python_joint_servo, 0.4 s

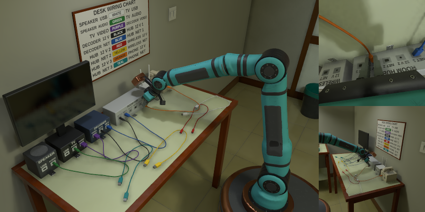R joints 34 8 107 -7 33 12, 683 -440 54, 40 -35 -85, 66 75 0, 11. Base. Camera 723 928 915, -8 -84 -54, -100 9 0
arm.servo_j([0.596, 0.141, 1.875, -0.116, 0.575, 0.204])
arm.gripper.move(0.011)
base.move(0.000, 0.000, 0.000)

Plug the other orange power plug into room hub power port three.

arm.servo_j([0.599, 0.162, 1.849, -0.112, 0.580, 0.199])
arm.gripper.move(0.000)
